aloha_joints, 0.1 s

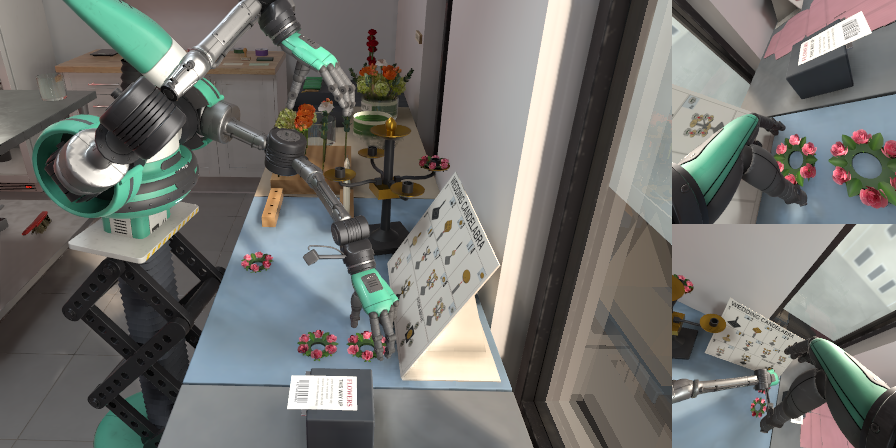R joints 127 28 -76 94 -93 103 -115, 452 -40 469, -1 0 -100, 100 0 -1, 96, tips 15 -12 123, 21 106 124, 4 106 125, -13 107 122, -28 104 102. L joints 81 -7 -94 45 77 -41 9, 588 -174 34, 1 -3 -100, -68 73 -3, 96, tips 15 10 124, 24 -104 125, 6 -104 125, -10 -40 66, -21 -39 59. Torso joints 291. Base. Camera 718 -1024 743, -20 86 -46, 97 23 1
[1.410, -0.116, -1.636, 0.791, 1.344, -0.709, 0.154, 1.00, 0.015, 0.010, 0.124, 0.024, -0.104, 0.125, 0.006, -0.104, 0.125, -0.010, -0.040, 0.066, -0.021, -0.039, 0.059, 2.208, 0.487, -1.318, 1.633, -1.630, 1.790, -2.012, 1.00, 0.015, -0.012, 0.123, 0.021, 0.106, 0.124, 0.004, 0.106, 0.125, -0.013, 0.107, 0.122, -0.028, 0.104, 0.102, 0.291, 0.000, 0.000, 0.000]

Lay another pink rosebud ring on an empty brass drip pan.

[1.382, -0.133, -1.636, 0.752, 1.339, -0.688, 0.131, 1.00, 0.015, 0.009, 0.124, 0.024, -0.104, 0.125, 0.006, -0.105, 0.126, -0.010, -0.040, 0.066, -0.021, -0.039, 0.059, 2.208, 0.487, -1.318, 1.634, -1.629, 1.790, -2.012, 1.00, 0.015, -0.012, 0.123, 0.021, 0.106, 0.124, 0.004, 0.106, 0.125, -0.013, 0.107, 0.122, -0.028, 0.104, 0.102, 0.291, 0.000, 0.000, 0.000]
